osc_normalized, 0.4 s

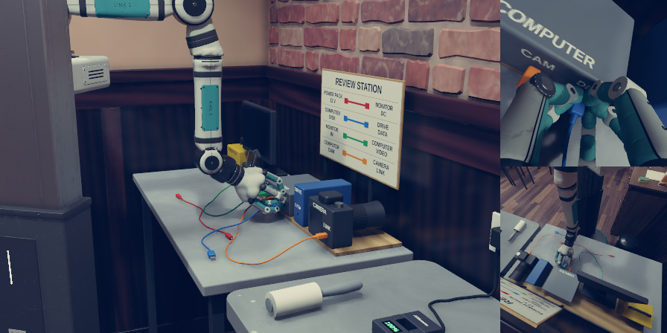R 357 -519 54, 45 -70 -55, -89 -35 -28, 13, tips 0 -13 141, 9 -3 139, 7 10 141, -4 17 143, -14 -13 143. Base. Camera -1182 -823 550, 94 24 -24, 25 -97 -1

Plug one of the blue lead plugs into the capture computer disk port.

[-0.023, 0.032, 0.009, 0.000, 0.000, 0.000, 0.44, 0.000, -0.116, 0.038, 0.130, -0.046, 0.048, 0.066, 0.094, 0.037, -0.086, 0.072, 0.027, -0.100, 0.007, 0.024, 0.000, 0.000, 0.000]
